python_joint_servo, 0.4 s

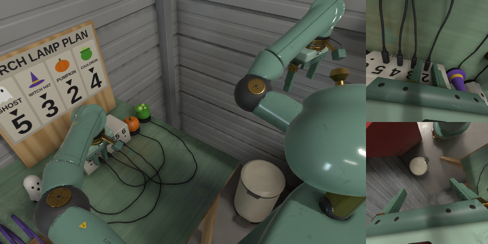R joints 114 -23 65 108 6 151 26, 405 -402 1113, 0 0 -100, 0 100 0, 110. L joints 106 22 -102 56 120 -93 80, 679 213 898, 14 5 -99, -32 95 1, 24. Torso joints 244. Base. Camera 101 265 1551, 59 -41 -69, -58 -81 -2
right.servo_j([1.986, -0.408, 1.136, 1.880, 0.111, 2.636, 0.455])
right.gripper.move(0.110)
left.servo_j([1.846, 0.386, -1.787, 0.976, 2.095, -1.627, 1.400])
left.gripper.move(0.024)
torso.move(0.244)
base.move(0.000, 0.000, 0.000)

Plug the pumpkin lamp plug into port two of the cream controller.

left.servo_j([1.925, 0.411, -1.780, 1.072, 2.151, -1.700, 1.492])
left.gripper.move(0.027)
